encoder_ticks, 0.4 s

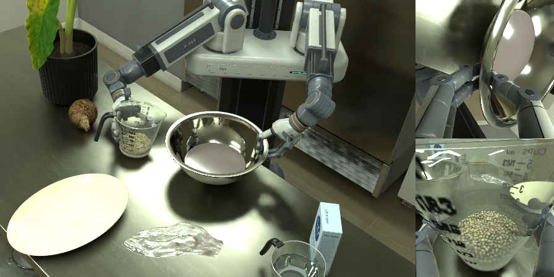R joints 62 65 39 84 -81 -30, 470 -447 75, 91 37 -15, 39 -91 11, 110, tips 0 -62 147, 12 68 148, -12 62 148. L joints -10 88 109 35 -88 89, 549 -59 83, -9 -56 -82, -14 -81 57, 0, tips 0 8 145, 12 -5 146, -12 -5 146. Torso joints 696. Camera 1806 -327 1144, -78 6 -63, 2 100 7
2752,2790,39,3009,1126,1705,110,0,-62,147,12,68,148,-12,62,148,1936,3046,109,2443,1051,3059,0,0,8,145,12,-5,146,-12,-5,146,696

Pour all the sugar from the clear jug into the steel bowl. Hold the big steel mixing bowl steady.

2697,2895,78,2960,1104,1673,95,0,-33,148,12,47,152,-12,41,150,1938,3045,109,2447,1050,3057,0,0,-17,130,12,12,136,-12,11,136,696
